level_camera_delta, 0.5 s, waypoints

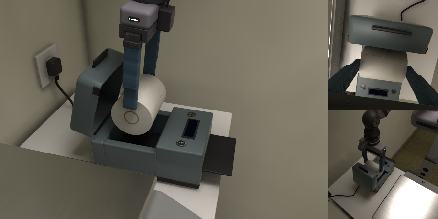R -40 297 533, -9 100 3, 25 0 97, 104. Camera 467, 1 55 84, 100 -2 0

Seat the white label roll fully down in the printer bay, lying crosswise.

R501555500500500500492
